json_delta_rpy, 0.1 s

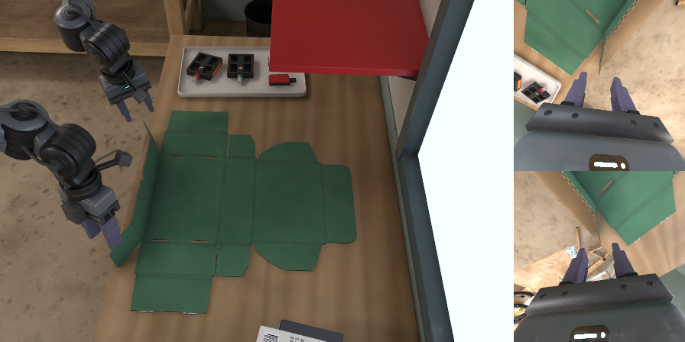R 194 -239 102, 11 -14 -98, 92 -36 15, 45. L 152 100 101, 7 16 -98, -81 -57 -15, 45. Base. Camera 568 -713 937, -11 63 -77, 99 17 0

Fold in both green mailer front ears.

{"right": {"position": {"x": 2.6, "y": 0.0, "z": -9.4}, "rotation": {"roll": 0.0, "pitch": 0.2, "yaw": 0.0}}, "left": {"position": {"x": 2.8, "y": -0.5, "z": -8.9}, "rotation": {"roll": 0.0, "pitch": 0.2, "yaw": 0.3}}}
